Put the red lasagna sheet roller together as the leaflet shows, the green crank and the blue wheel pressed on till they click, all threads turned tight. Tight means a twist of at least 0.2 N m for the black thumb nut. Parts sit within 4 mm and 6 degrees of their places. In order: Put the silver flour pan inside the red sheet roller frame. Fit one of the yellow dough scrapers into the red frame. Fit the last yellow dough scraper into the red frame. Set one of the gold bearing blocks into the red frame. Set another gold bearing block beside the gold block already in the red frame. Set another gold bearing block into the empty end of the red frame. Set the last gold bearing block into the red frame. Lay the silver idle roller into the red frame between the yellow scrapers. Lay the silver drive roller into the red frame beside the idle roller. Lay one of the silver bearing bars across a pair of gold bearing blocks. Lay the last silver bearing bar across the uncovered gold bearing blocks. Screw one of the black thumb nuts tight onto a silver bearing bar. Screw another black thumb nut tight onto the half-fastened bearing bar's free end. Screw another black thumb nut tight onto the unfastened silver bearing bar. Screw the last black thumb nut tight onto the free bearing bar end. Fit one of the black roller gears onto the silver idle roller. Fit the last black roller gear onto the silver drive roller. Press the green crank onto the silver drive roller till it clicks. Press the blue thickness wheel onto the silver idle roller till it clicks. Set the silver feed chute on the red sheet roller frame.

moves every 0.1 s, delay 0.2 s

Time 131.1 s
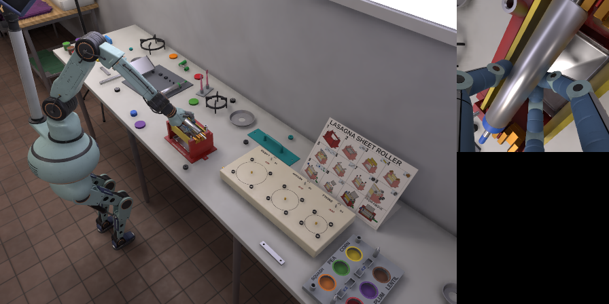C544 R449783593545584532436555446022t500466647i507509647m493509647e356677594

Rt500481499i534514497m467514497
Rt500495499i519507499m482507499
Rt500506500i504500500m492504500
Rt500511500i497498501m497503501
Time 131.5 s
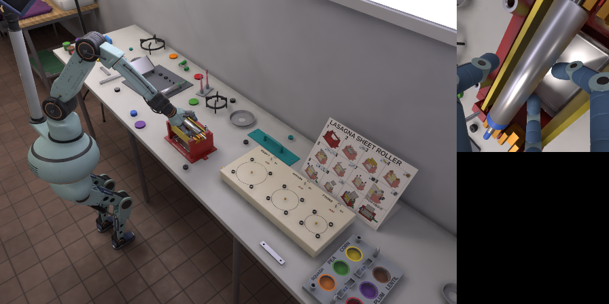C544 R449783594545584532436555446068t500447646i532520646m469518645e356677594

Rt500511500i496498501m499504501
R499501499500499500500i498499501m500504501
Rm501504501
hold
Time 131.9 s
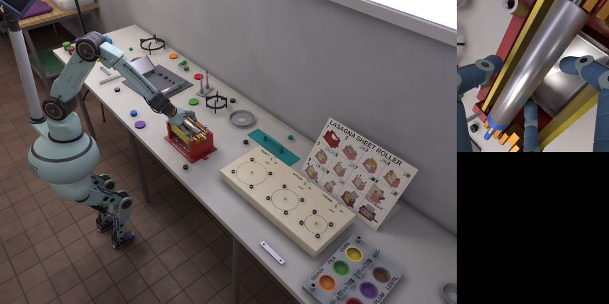C544 R449783594544584532436554446069t500456646i536521646m462519646e357677594

Rm502505501
R499500499m503505501
hold
Rm503504500
Rm503504500
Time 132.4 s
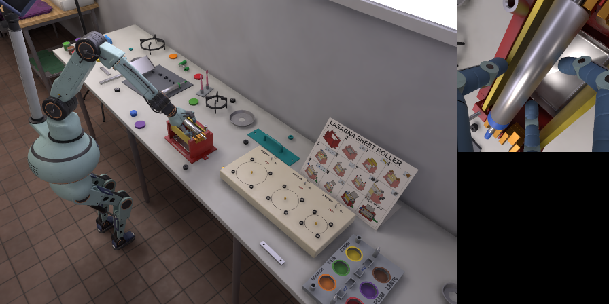C544 R449783594544584532436554446066t500460646i535520647m463520647e357677594

R499493499t500502500i497498499m505499499
R500477499t500507499i490494498m511495497
R498465505498497499500t500513497i484491495m516489495
R495462517495492499500t500498501i502501501m497500501
R491469531492488499500m492503502
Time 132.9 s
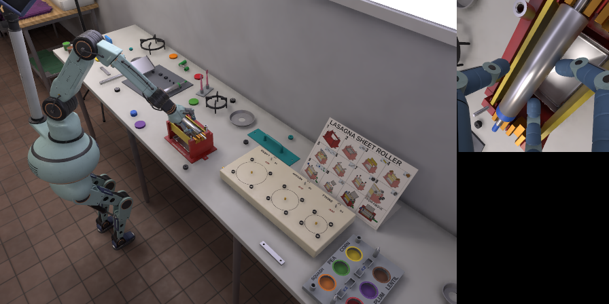C544 R449777594544584532436554445053t500465646i529517645m471518646e354675595

R487481542490485500500m491505502
R485490548489484500500
R484494550489483500500
R484497550490483500500
